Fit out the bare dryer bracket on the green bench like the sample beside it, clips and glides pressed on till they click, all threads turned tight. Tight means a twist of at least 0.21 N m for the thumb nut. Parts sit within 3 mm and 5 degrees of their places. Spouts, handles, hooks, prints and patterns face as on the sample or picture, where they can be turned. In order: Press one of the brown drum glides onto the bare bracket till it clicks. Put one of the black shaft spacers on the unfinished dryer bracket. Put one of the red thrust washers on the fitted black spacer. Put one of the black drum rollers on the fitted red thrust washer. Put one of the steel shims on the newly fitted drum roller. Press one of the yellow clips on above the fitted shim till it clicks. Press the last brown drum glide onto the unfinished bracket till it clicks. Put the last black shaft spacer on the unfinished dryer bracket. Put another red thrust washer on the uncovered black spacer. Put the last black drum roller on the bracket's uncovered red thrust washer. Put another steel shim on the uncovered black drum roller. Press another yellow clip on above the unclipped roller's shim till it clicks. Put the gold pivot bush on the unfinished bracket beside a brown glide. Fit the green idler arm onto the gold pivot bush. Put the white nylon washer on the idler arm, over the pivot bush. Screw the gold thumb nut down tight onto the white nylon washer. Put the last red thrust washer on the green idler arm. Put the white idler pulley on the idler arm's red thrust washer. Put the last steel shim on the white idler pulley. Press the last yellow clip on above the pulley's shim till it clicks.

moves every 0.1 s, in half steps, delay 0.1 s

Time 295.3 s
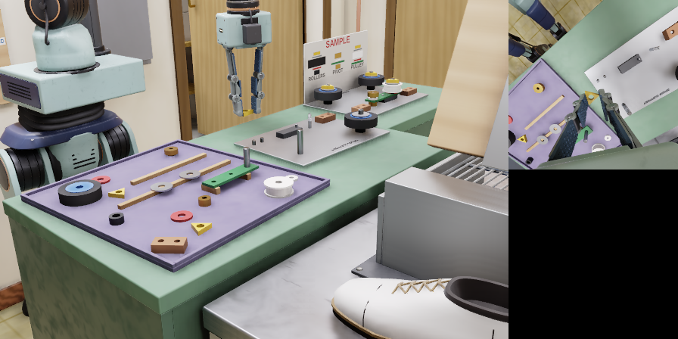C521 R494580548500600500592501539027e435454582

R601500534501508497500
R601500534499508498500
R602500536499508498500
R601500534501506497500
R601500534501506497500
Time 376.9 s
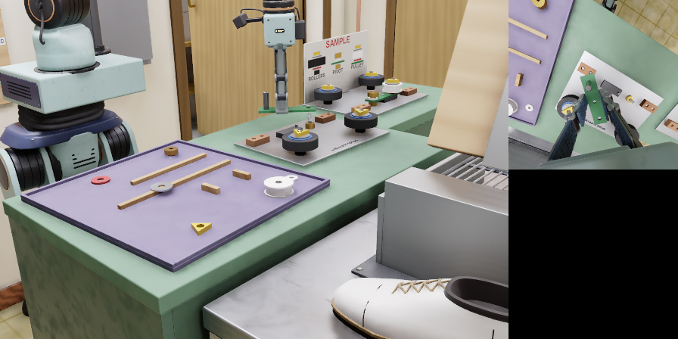C521 R510581555501600500500500600029e440460572

R515502533500462500500
R515504533500462500500
R515506533500464500500
R513512532500464500500
R512518528500462500500
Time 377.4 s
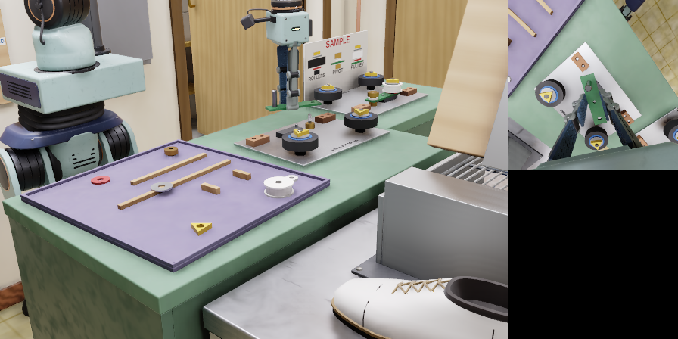C521 R514582564500600500465500593029e442461573

R509522518502462499500
R505522509502464499500
R500518504499472498500
R499512503499480498500
R499506503500488500500
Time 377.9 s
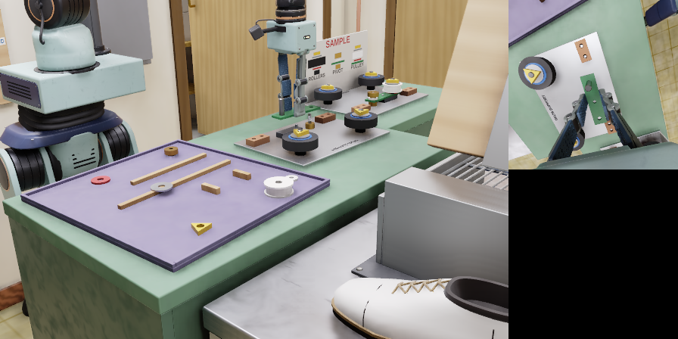C521 R516587569501600500436500577029e445465571

hold
hold
hold
hold
R502502499
R502506499
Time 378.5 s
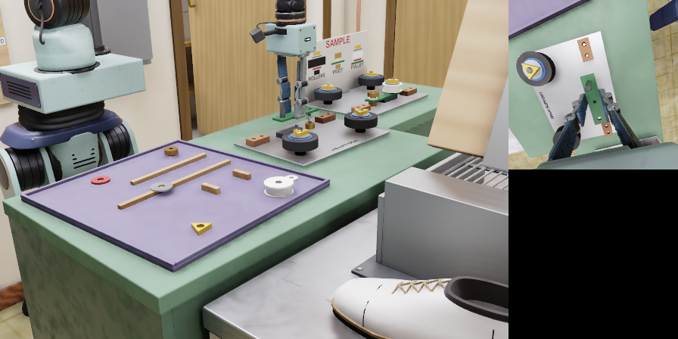C521 R516588569501600501432500573029e446465571

R500510500
R500508500
R500504500
R500502500
hold
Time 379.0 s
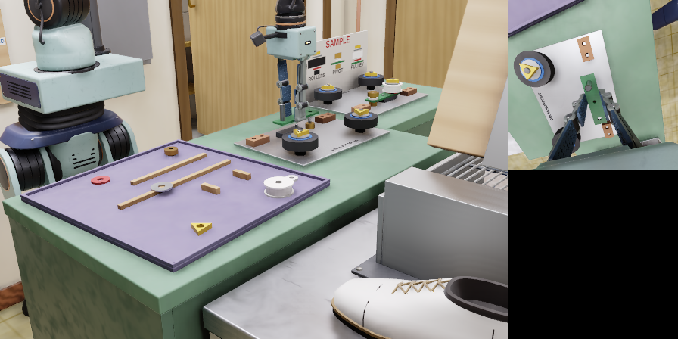C521 R516590569501600501432500573029e447466570

hold
R500514500
R500528500
R500526500
R500514500
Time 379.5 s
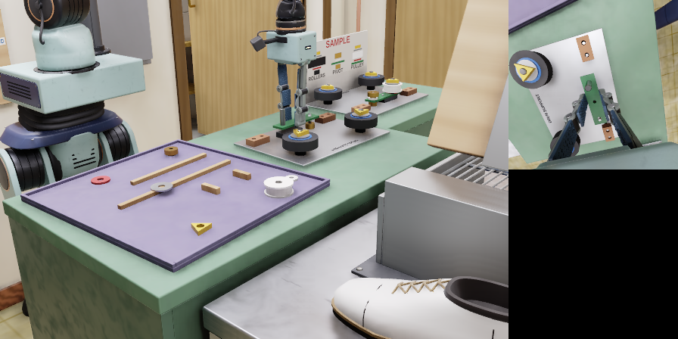C521 R517594569501600501432500573029e448468570

hold
hold
R500502500500500500510
R500502500500500500509
hold
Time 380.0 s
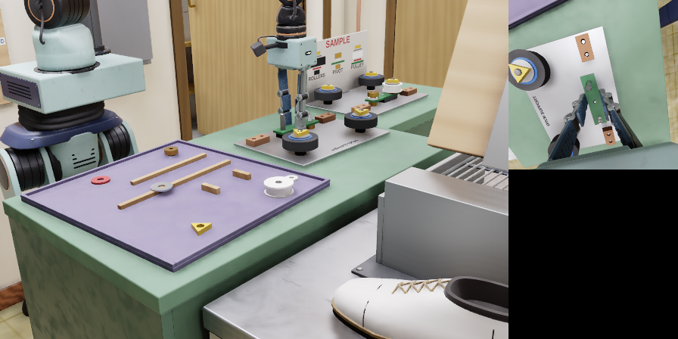C521 R517595569501600500432500573032e449468570

hold
R498496501
R498474501
R499450498
R498434482500502500500
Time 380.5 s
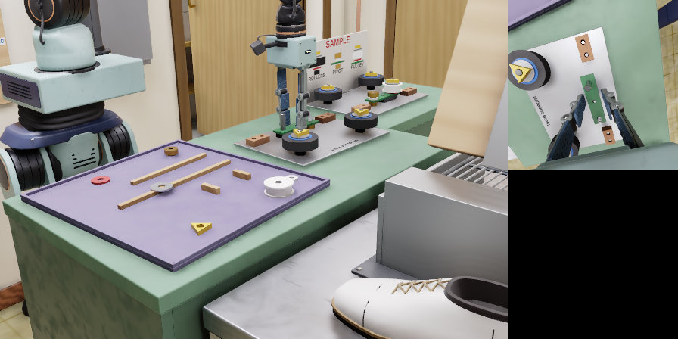C521 R516593569501600500432500573038e448467570

R498436459500504500495
R496458429500506500500
R494484410500508500500
R490500400501510502500
R492502399500508500500
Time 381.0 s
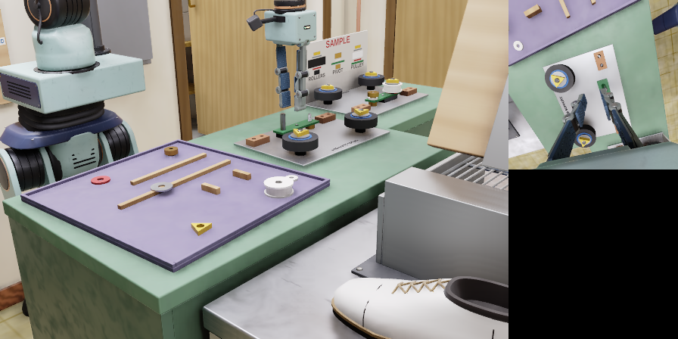C521 R515581555501600500435501576033e441463566

R492500399500508500500
R493500401500508500500
R493500401500508500500
R493502401499508498500
R492502399497508499500
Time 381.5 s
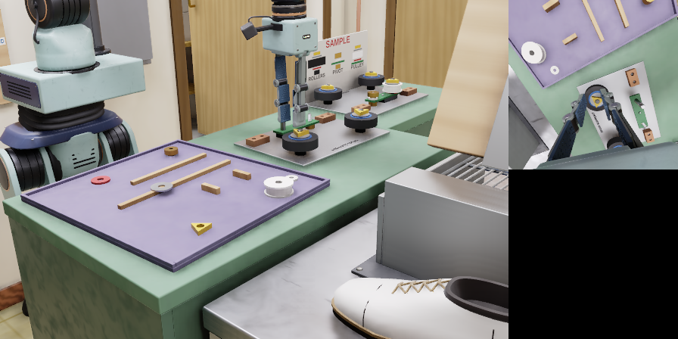C521 R513581528501600501441500581033e441469554

R493506401498510501500
R495520412500510500500
R496536429500508500500
R497544457499506498500
R498542482497504499500
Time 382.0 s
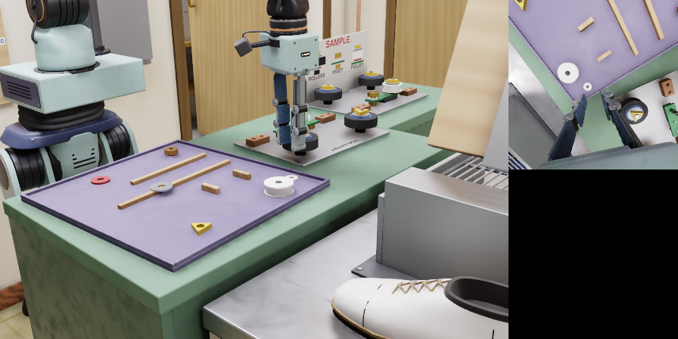C521 R512585503501600501448499586033e442479543

R500524496
hold
hold
hold
R500518500
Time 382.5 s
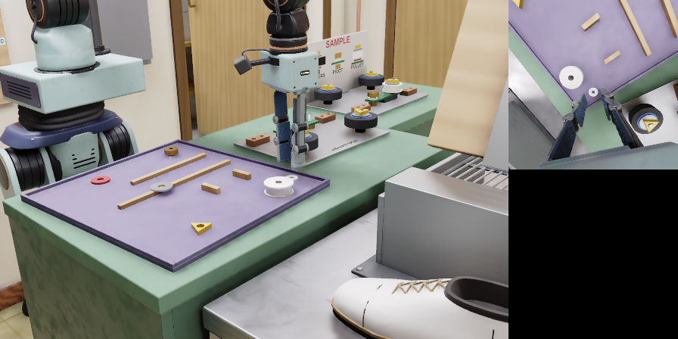C521 R512591501501600500450500587033e443482541

R500534500
R500536500
R500526500
R500516500
R500508500
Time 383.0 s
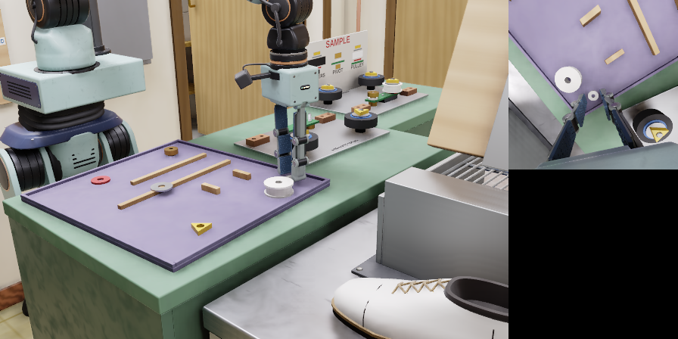C521 R512598501501600500450500587033e445485540

hold
R500504500500500500485
hold
hold
hold
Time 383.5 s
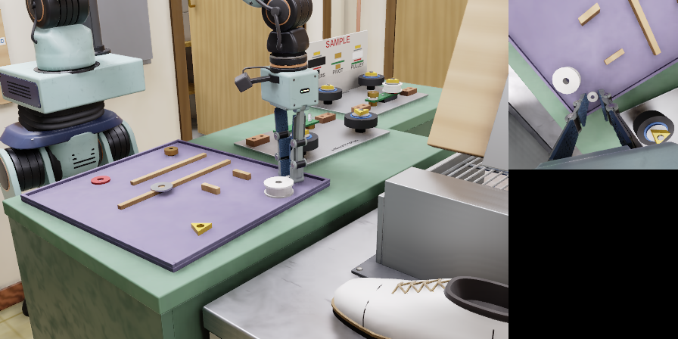C521 R511598501501600500450500587022e445486540

R502502499
hold
R502502499500500500496
hold
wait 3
R502482499
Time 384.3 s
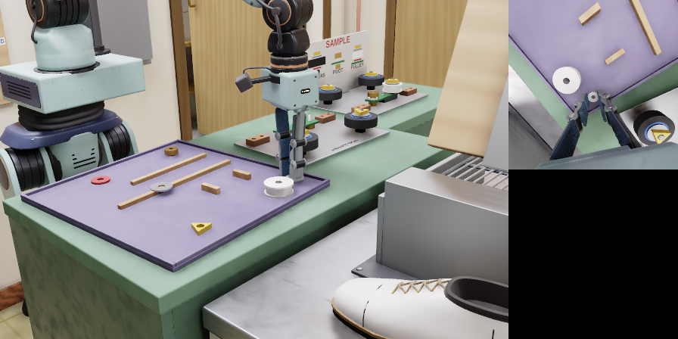C521 R512598501500600500450500587021e445486540

R501460502499502498500
R502432515500510500500
R505420535500520500500
R513436563500526500500
R516464587501526502500
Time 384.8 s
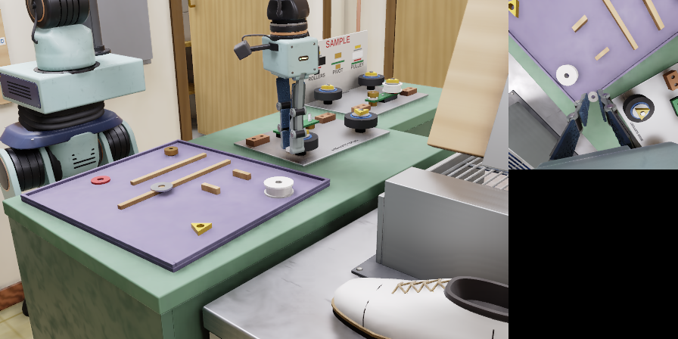C521 R513584506502600500459501591021e442478545

R519486599501528502500
R520496601503528501500
R520500601502526499500
R520500601500526500500
R521500600500526500500
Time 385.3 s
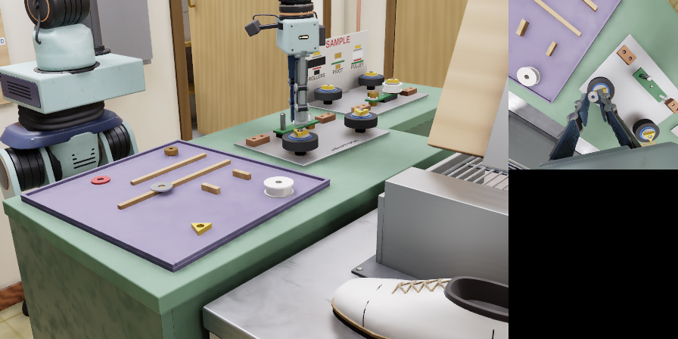C521 R518581533501600500484500599021e444469559

R521502602503528501500
R521500602502528499500
R519500599500526500500
R520500601500526500500
R520504598502528499500
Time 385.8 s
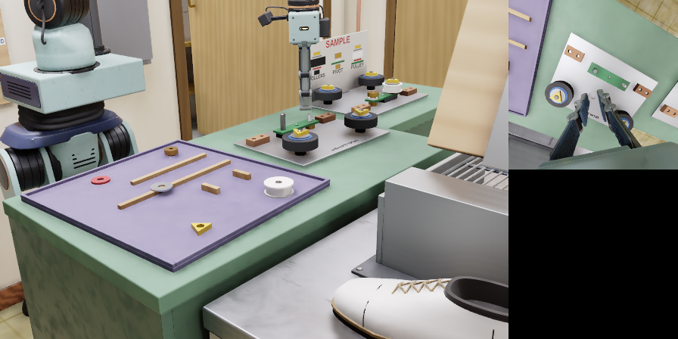C521 R523581561501600500509500600021e448466573

R516516584502528499500
R513528567503526501500
R510534539501520502500
R504532514500514500500
R499518503499508498500
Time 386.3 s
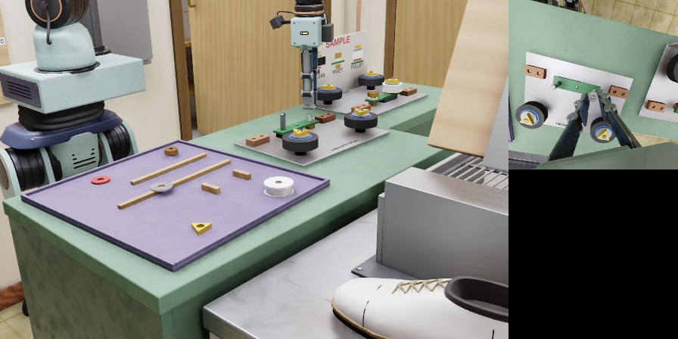C521 R527587578500600500532500595021e453468583

hold
R500500500500500500500
hold
hold
R500502500
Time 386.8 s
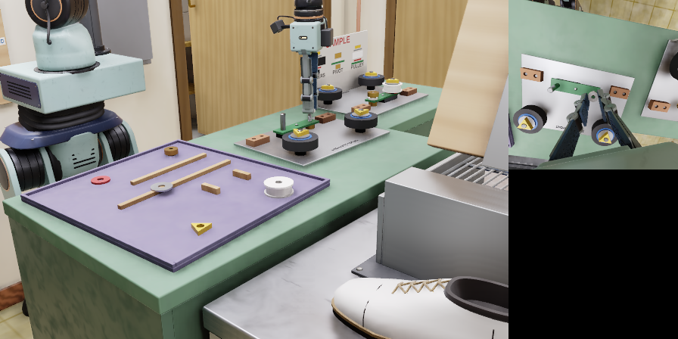C521 R527589578501600500534500594021e453469584

R500508500
R500512500
R500510500
R500500500
hold
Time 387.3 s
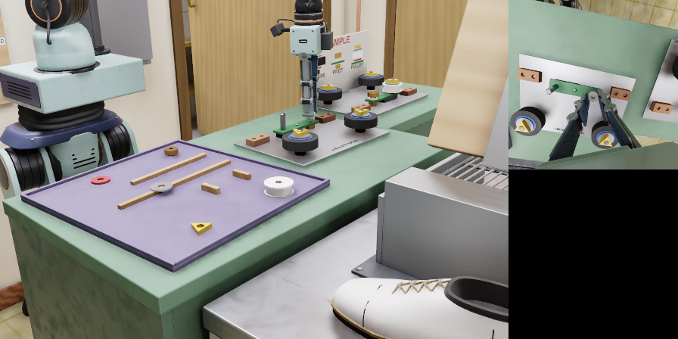C521 R527591578501600500534500594021e454470584

hold
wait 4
R500494500
R500488500
hold
hold
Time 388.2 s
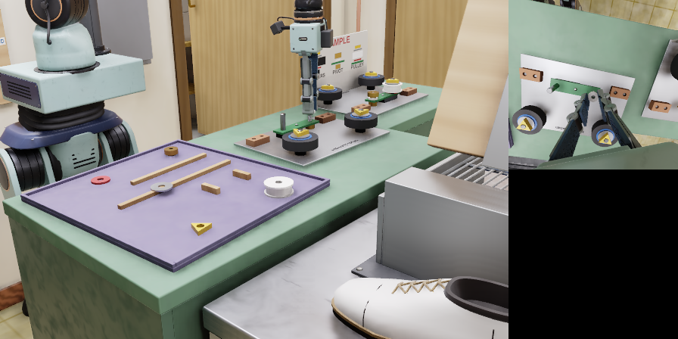C521 R527589578501600500534500594021e453469584

hold
R500500500
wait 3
R500504500
R500508500
R500512500
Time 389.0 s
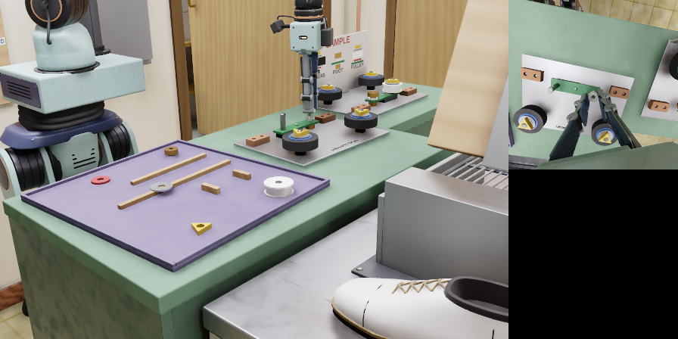C521 R527589578501600500534500594021e453469584

R500510500
R500506500
hold
hold
hold
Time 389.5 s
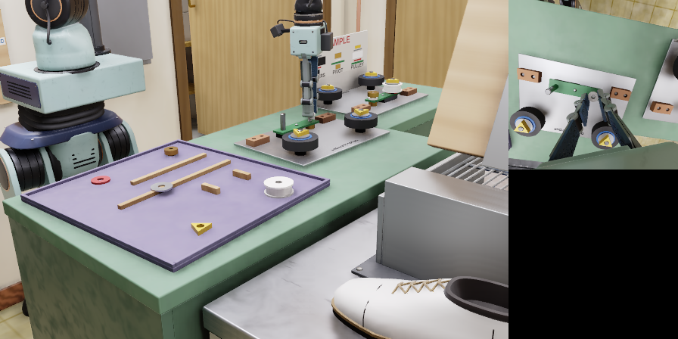C521 R527591578501600500534500594021e454470584

R500510500
R500518500
R500520500
R500514500
hold
hold
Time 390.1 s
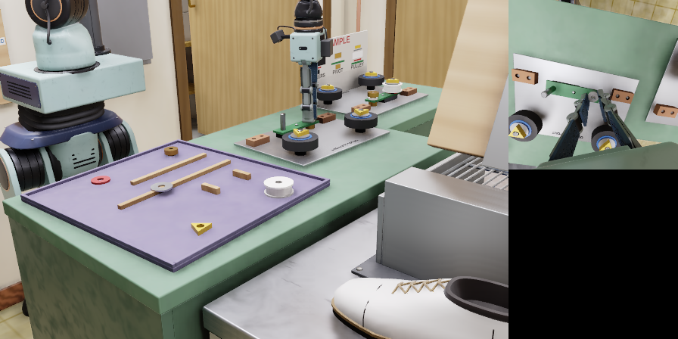C521 R526594578501600500534500594021e456472584

R503502501500500500510
hold
R500502500
hold
R499498498
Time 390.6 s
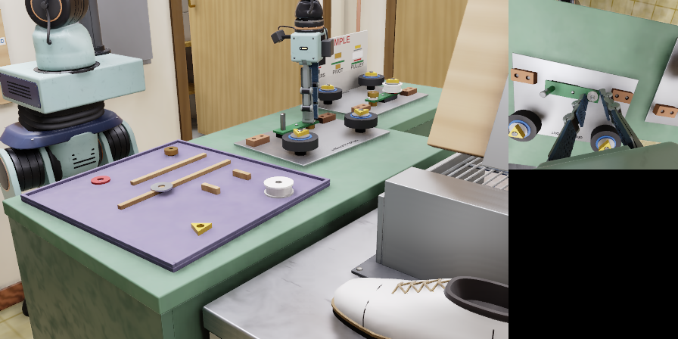C521 R527594579501600500534500594031e456472584

R499476498500498500500
R493452497500494500508
R470440486500486500500
R445444472500478500500
R425464462500474500500
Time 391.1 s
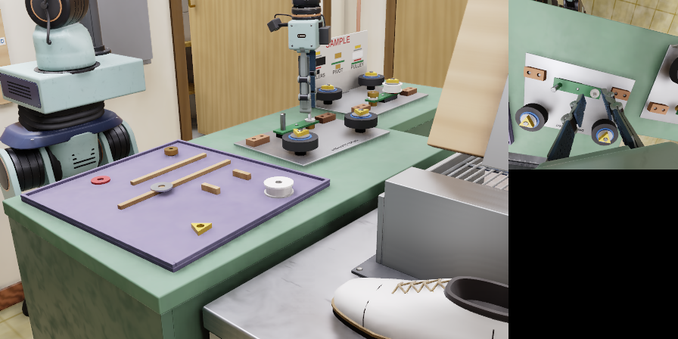C521 R524586577501600500529500596039e451466583

R413486457501474502500
R409498455501474502500
R411500454501474502500
R409500455501474502500
R411502454498474501500
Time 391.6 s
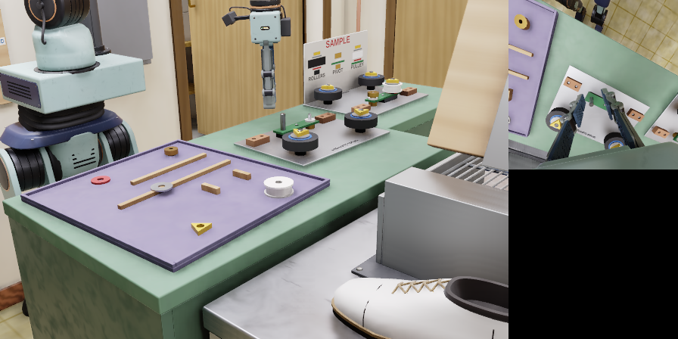C521 R501581566501600500504499600039e434454577

R409502455498474501500
R410500457499474503500
R408500453499474503500
R411500454500474500500
R411500454501474502500
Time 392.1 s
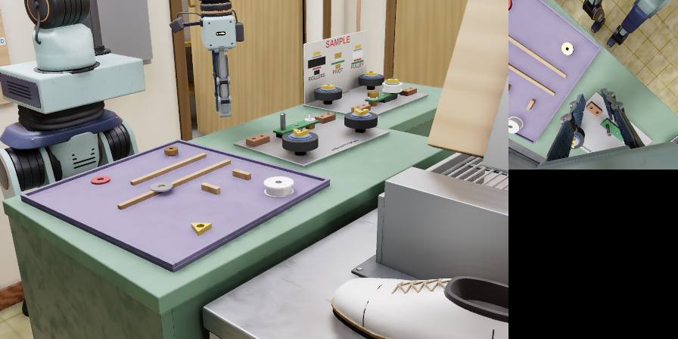C521 R476581553501600500479500598039e419447574

R412504456499474503500
R418518459499474503500
R432530466498474501500
R459538479498480501500
R482538490498486501500
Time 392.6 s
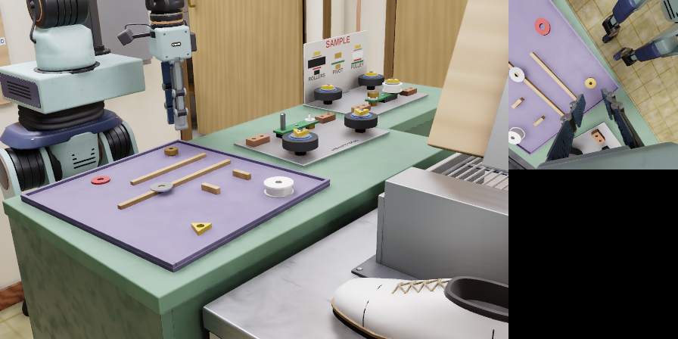C521 R454585542501600501456500590039e409445571

R495524496501492502500
R499508498
R500500500
hold
R500502500497498499500
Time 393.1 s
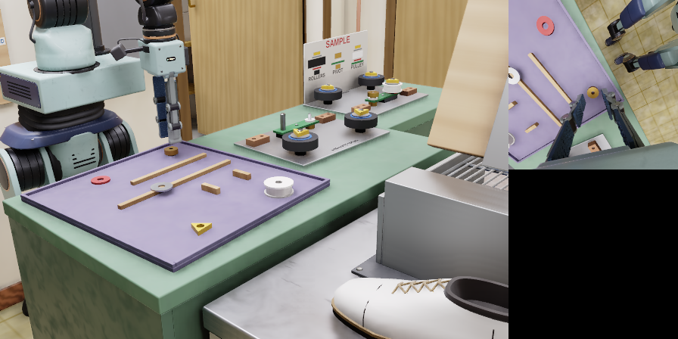C521 R452590541501600501450499587039e411447567

R500518500498490501500
R500532500500484500500
R502534499500488500500
R500526500
R501516502
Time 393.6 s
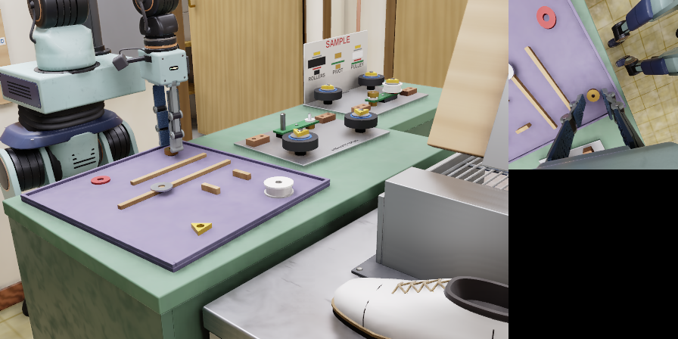C521 R452595540501600500443500582039e414449564

R500508500
hold
hold
R500500500500500500476
hold
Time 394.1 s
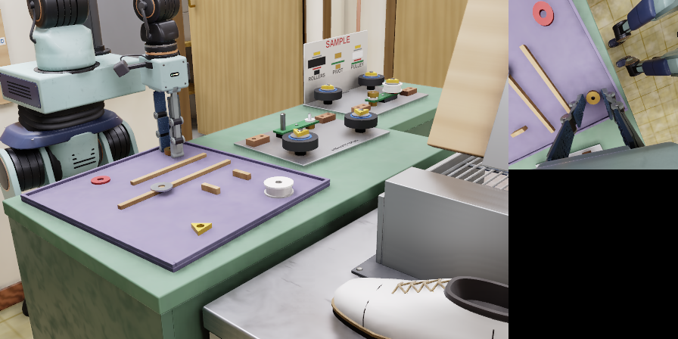C521 R452598540501600500443500582039e416450562

hold
hold
hold
hold
hold
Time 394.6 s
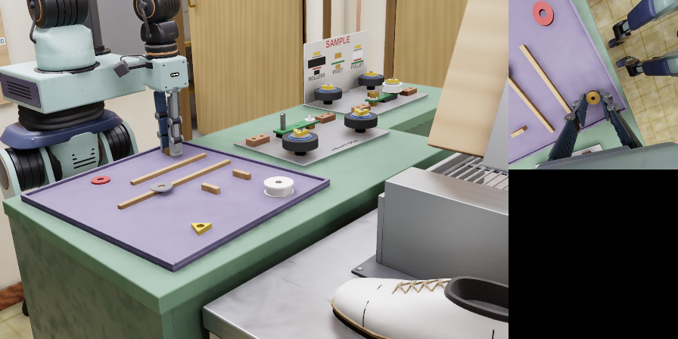C521 R452598540501600500443500582028e416450562

hold
R500480500
R504456502500498500500
R518434510500488500500
R539424521500476500500
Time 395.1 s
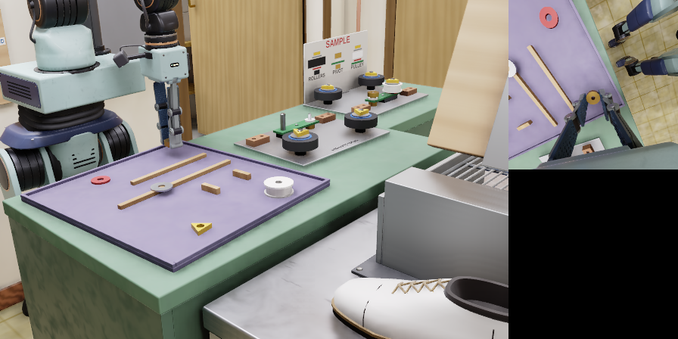C521 R452591541501600500442500581028e413448565

R565442533500472500500
R584470545501470502500
R593492548501470502500
R598498548502470499500
R595500547501472497500
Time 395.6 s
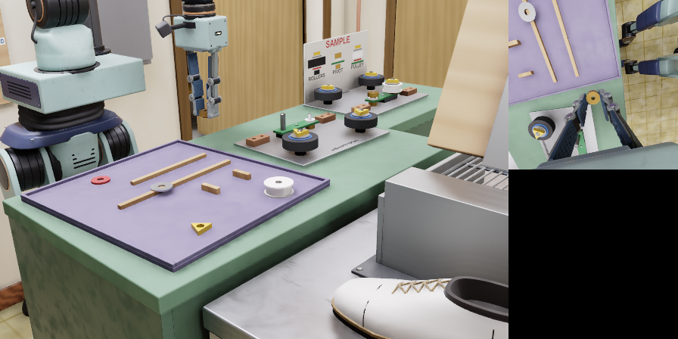C521 R473581551500600500422500562028e414447571

R596500549501472497500
R596500549500470500500
R595500547500470500500
R595500547501472497500
R595500547501472497500
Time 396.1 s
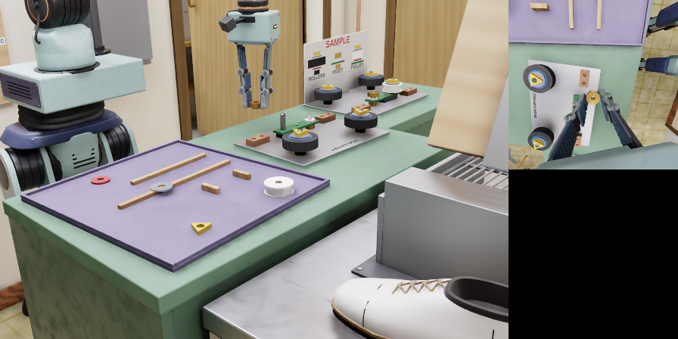C521 R499581565499600500408499538028e430454568

R593500548499472498500
R593502548499470498500
R583512543501470497500
R565524533502472499500
R539530518499478498500
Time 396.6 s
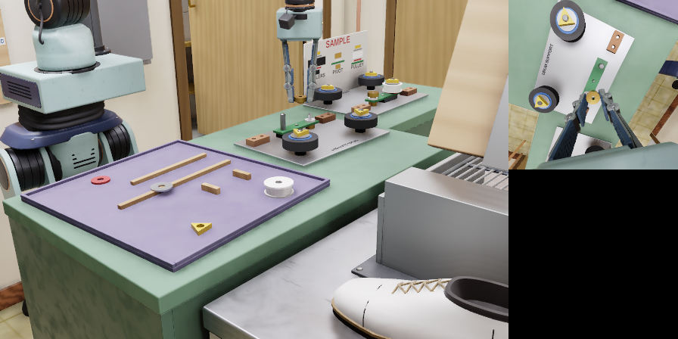C521 R523583577500600501401500512028e446466569

R516530507499484498500
R503518501
hold
hold
hold
hold
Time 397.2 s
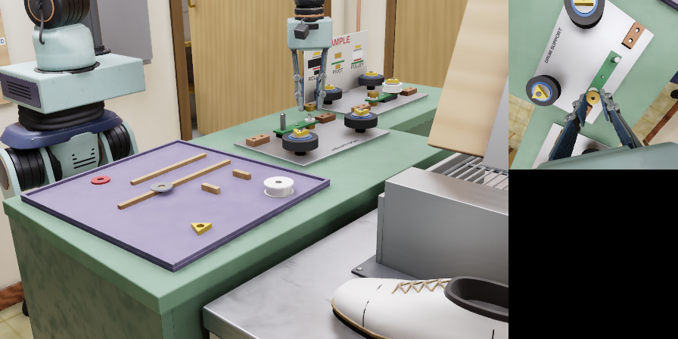C521 R527588579500600500400500502028e452472569

R499504498
R497508499
R498510501
R500510500
R500510500
R500510500
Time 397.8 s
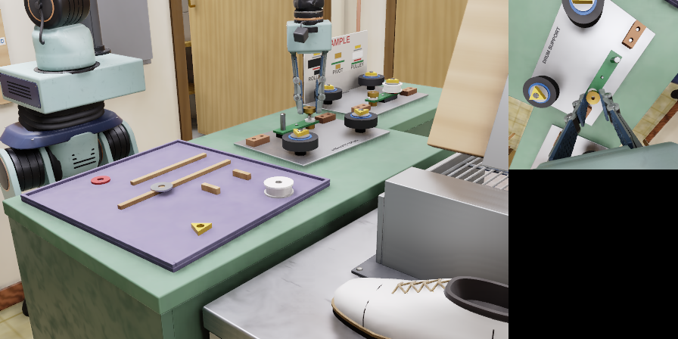C521 R526589579500600500400500502028e452473569

R500508500
R500508500
hold
R500500500
hold
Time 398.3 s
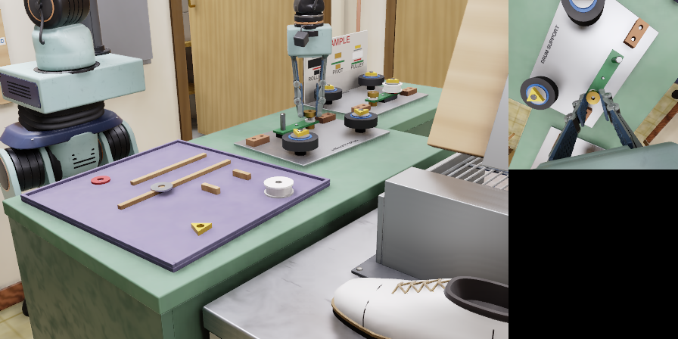C521 R526591579500600500400500502028e453474569

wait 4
R500500500500542500500
R500500500500584500500
R500500500500600500500
R500500500500602500500
R498500501500600500500
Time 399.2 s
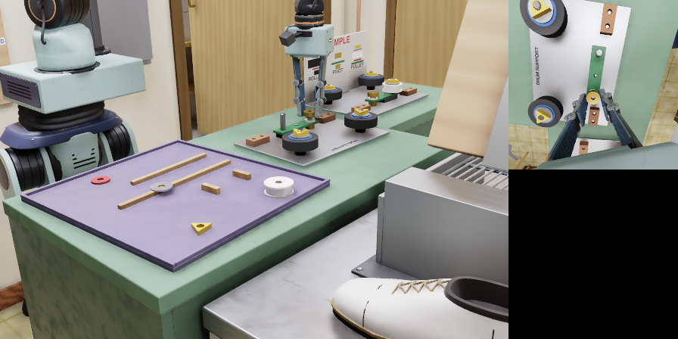C521 R527591579500600500414500550028e454472573

R498498501500600500500
R498498501500602500500
R498498501500602500500
R498498501500602500500
R498498501500600500500
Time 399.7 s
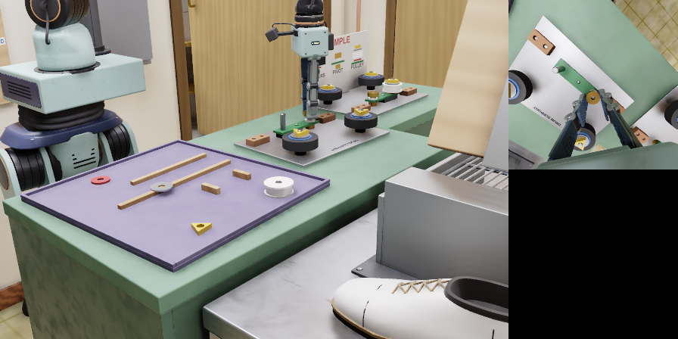C521 R527591578500600500491500600028e454471581

R498498501500600500500
R498498501500602500500
R499498503502602499500
R499498503502600499500
R499498503500602500500
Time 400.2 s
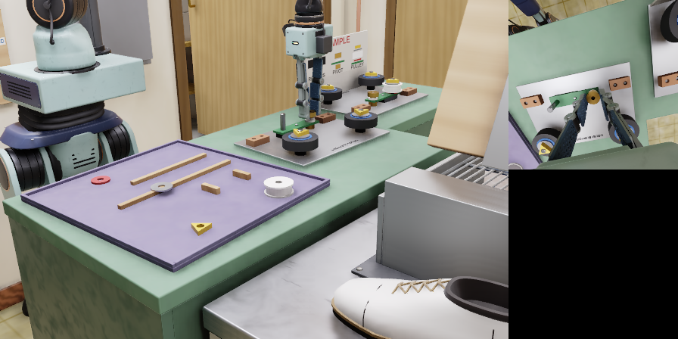C521 R527592578500600500576500565028e455471590

R499498503500602500500
R499498503502600499500
R499498503502602499500
R499498503500602500500
R500498504500600500500
